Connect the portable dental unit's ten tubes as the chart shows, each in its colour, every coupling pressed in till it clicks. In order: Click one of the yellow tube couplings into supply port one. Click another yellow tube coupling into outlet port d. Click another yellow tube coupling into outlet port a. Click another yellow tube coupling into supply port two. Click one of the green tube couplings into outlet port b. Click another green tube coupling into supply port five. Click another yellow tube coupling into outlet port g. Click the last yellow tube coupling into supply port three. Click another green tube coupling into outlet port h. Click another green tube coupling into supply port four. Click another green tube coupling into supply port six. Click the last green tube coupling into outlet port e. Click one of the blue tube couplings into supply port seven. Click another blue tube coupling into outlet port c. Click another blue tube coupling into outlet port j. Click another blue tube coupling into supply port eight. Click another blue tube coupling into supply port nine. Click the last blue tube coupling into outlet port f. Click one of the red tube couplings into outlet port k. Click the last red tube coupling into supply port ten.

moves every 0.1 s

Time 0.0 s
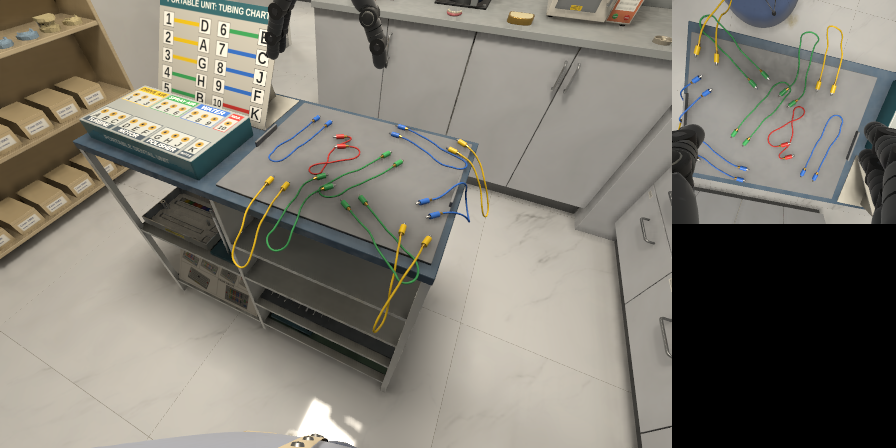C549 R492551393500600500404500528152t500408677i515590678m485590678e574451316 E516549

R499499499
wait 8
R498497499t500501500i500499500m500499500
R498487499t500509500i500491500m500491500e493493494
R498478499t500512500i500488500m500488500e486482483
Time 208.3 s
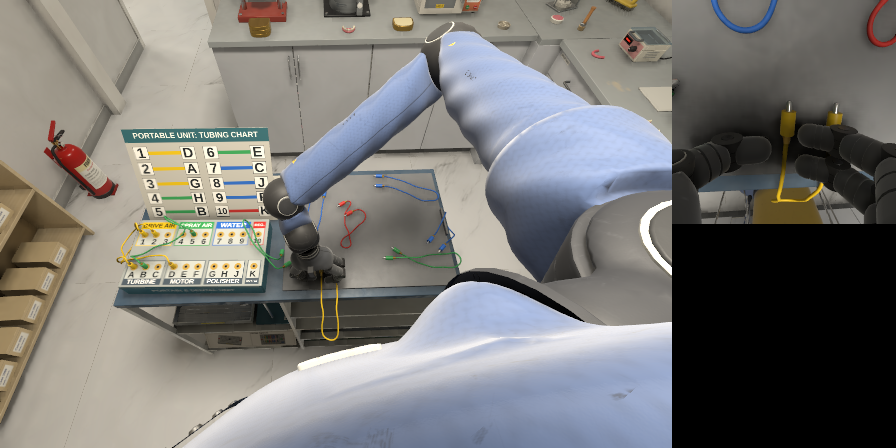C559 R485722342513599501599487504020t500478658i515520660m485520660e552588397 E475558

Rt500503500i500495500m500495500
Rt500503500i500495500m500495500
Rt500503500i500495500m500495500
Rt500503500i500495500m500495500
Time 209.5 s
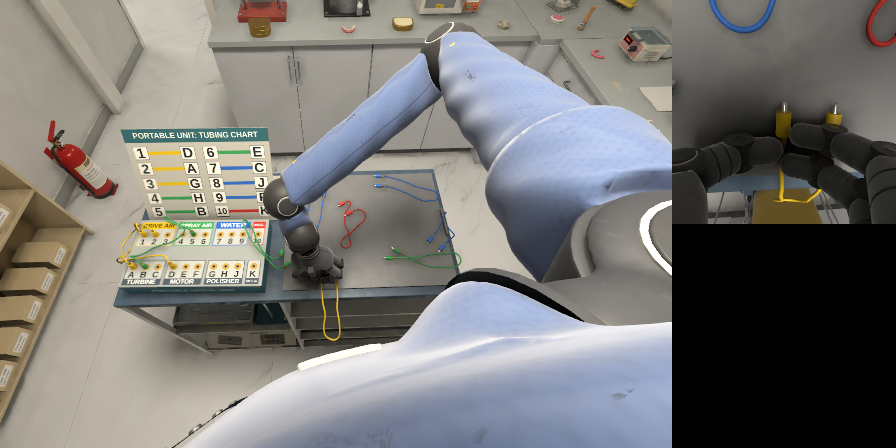C559 R485722342513599501599487504001t500487658i515514660m485507661e552588397 E475558

R499497499
R499495499m500497498
R500492499
R500489499t500502499
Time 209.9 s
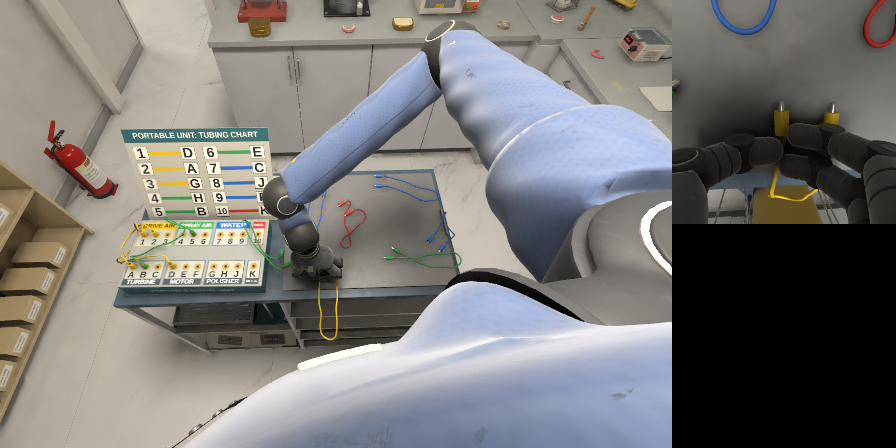C559 R485720342513599501599487504000t500487658i515512660m485506659e552587397 E475558

R499484499t500503499i500497499
R499481498t500504498m500497499
R500482498i500496498
R500486498t500504498m500496499
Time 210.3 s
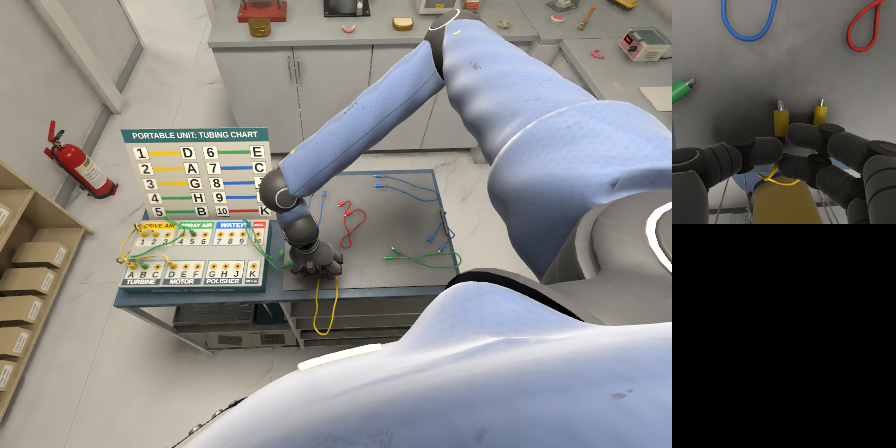C559 R485713342513599501599487504000t500488658i515511660m485505660e552583399 E475558

R499491499t500505497i500495498m500496498
Rt500506497
R499499499t500504498i500496499
hold
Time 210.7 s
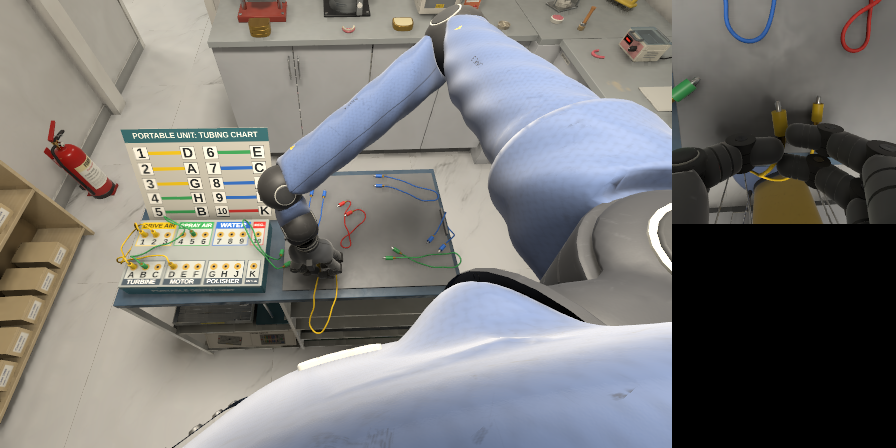C559 R485711342513599501599487504000t500488658i515510660m485504660e552582399 E475558

Rt500503499i500497499m500498499
hold
Rt500504498m500497499
Rt500505497i500496498m500497498
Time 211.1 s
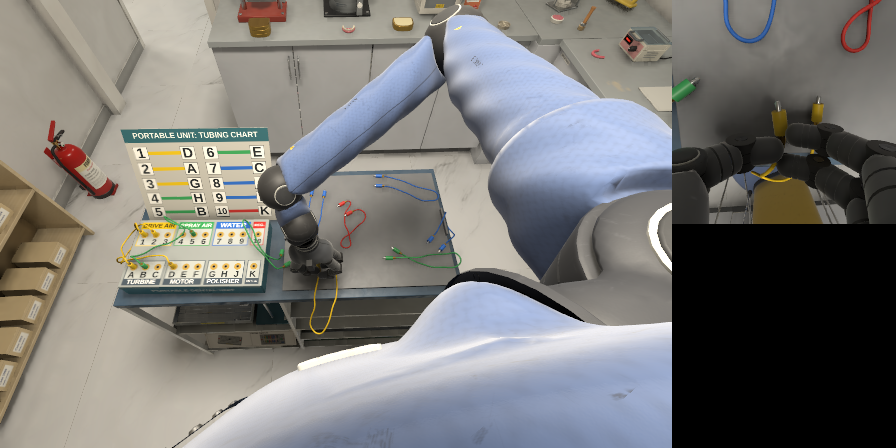C559 R485711342513599501599486504000t500488659i515510660m485505660e552582399 E475558

Rt500503498i500497499m500498499
hold
R500494499e499490502
R500483499e492472506
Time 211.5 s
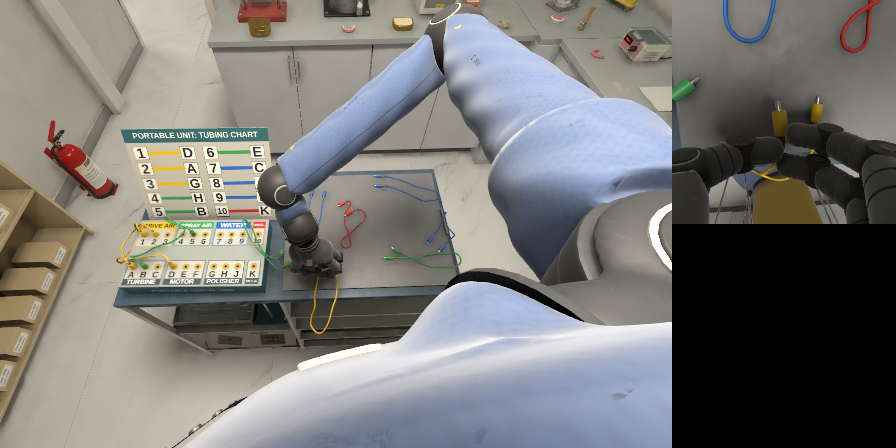C559 R485711342513599501599487504000t500488659i515510660m485504660e551580399 E475558

R500466500500502500500e498463507
R502443501500505502500t500504497i500496498m500497498e516455506
R506432503500508505500t500504498i500497498e537451504
R509439505499511509500t500503498e559459498
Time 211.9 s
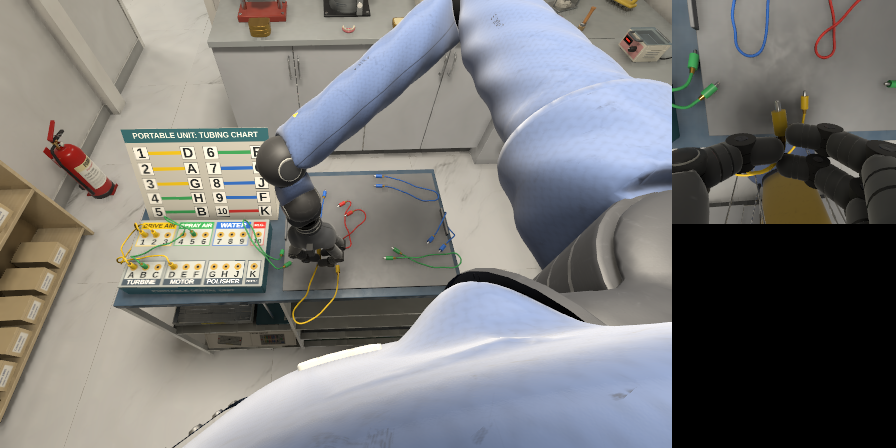C559 R487689343509600501600491497000t500488659i515510660m485504660e557560402 E475558

R510449506497513512500m500498499
R509453507497514513500i500497499
R508456507496513512500
R506459506495512511500
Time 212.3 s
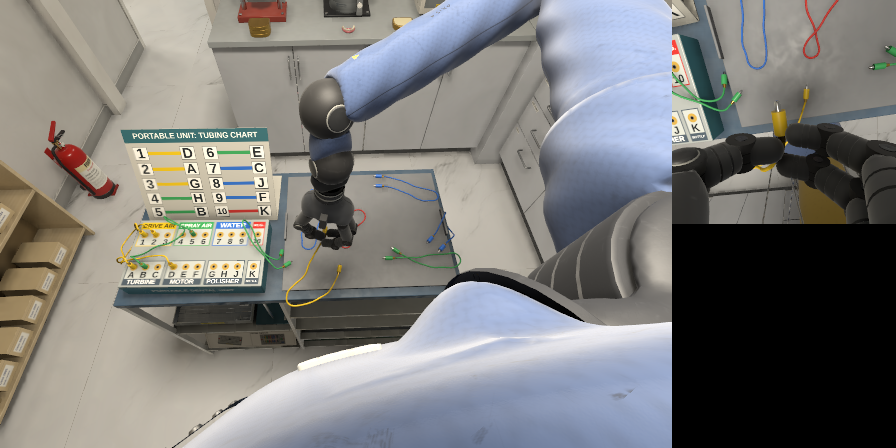C559 R490668346490599497597509478000t500488659i515510660m485504660e588549397 E475558

R506461506494512510500
R507462506494512510500
R508460506494512510500
R509454507493514510500
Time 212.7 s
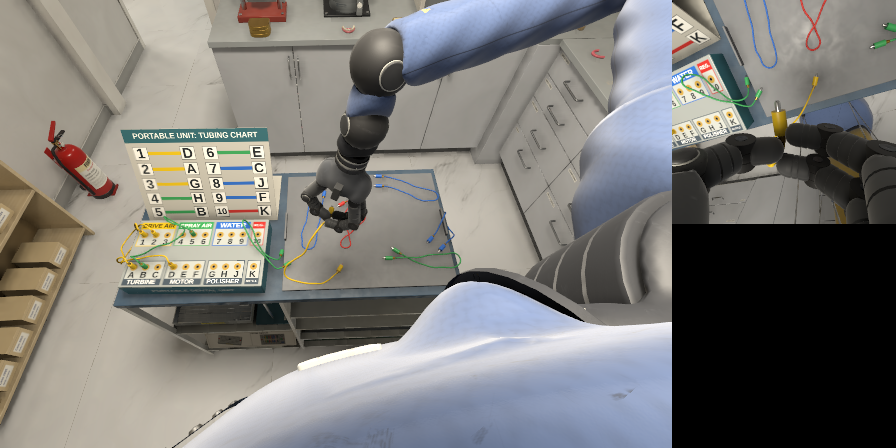C559 R493651349474596492589520459000t500488659i515510660m485504660e616544385 E475558

R510447508491515511500
R510441508489517511500
R508431507485520510500
R505426505483522508500e548491456
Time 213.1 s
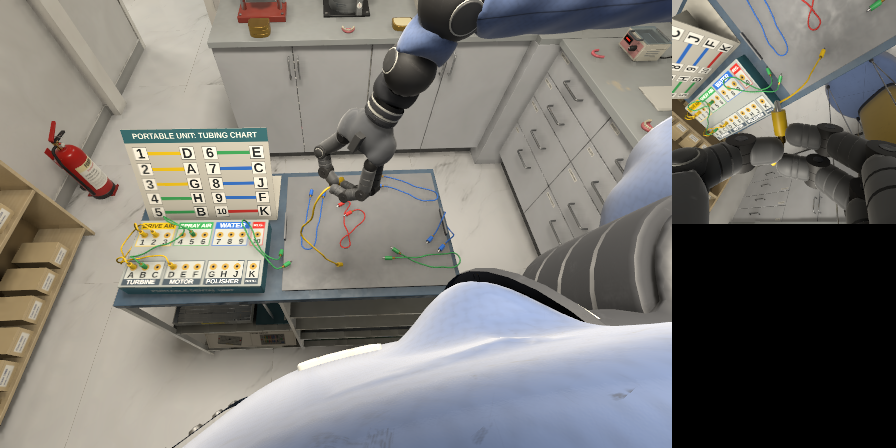C559 R497624353456589486571524433000t500488659i515510660m485504660e641541366 E475558

R503438504483522505500e534491465
R502457503483521502500
R503478503484522499500
R505492504485522497500
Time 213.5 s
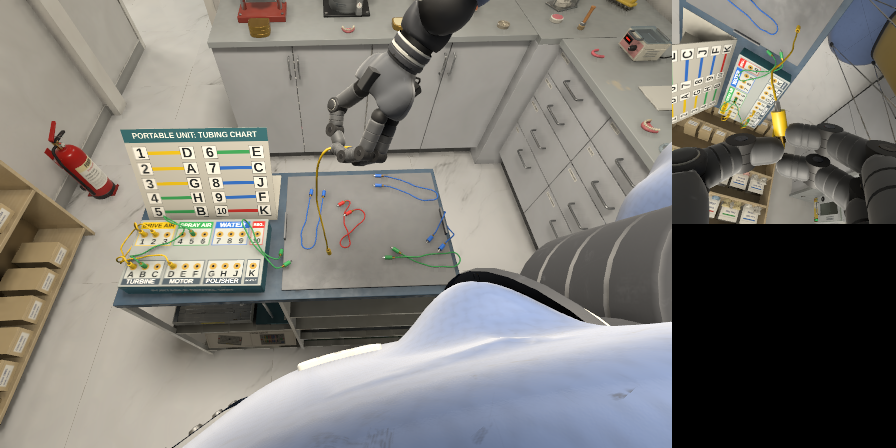C559 R498604355448583482543507410000t500488659i515510660m485504660e651537357 E475558

R506498503486522497500
R506499502487522497500
R505499501487522496500
R505499502487522496500
